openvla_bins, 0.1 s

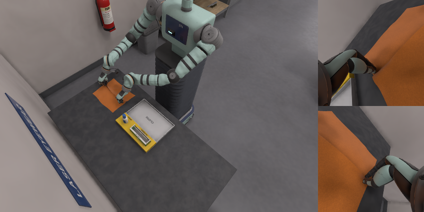R -418 -158 1358, -3 54 84, -71 58 -40, 0, tips 13 24 104, 16 34 102, 5 38 53. L -270 -31 1280, -3 55 84, 71 -58 40, 0, tips 10 -38 105, 15 -43 106, 5 -39 54. Base. Camera 1083, 2 -54 -84

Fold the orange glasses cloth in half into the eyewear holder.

127 127 126 128 128 128 0 128 128 128 128 128 128 128 128 128 128 127 127 128 128 128 0 126 144 134 126 115 134 128 129 130 128 128 128
